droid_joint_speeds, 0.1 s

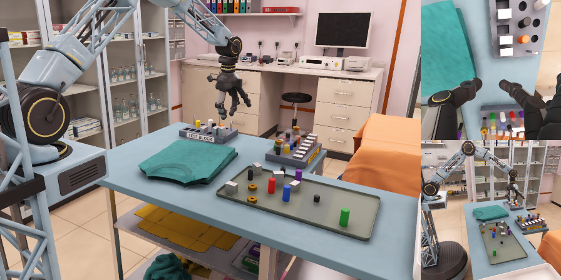R joints 2 44 -12 79 11 55 -10, 847 -124 161, 4 1 -100, 99 -12 4, 33, tips 0 -30 176, 30 124 157, 0 27 178, -30 124 158. Torso joints 505. Base. Camera -392 -757 537, 81 47 -34, 50 -86 0

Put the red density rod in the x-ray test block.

[0.21, -0.25, -0.13, 0.51, 0.08, -0.23, 0.10, 0.82, 0.000, -0.060, 0.011, 0.000, 0.046, -0.035, 0.000, 0.085, 0.025, 0.000, 0.045, -0.035, 0.000, 0.000, 0.000, 0.00]
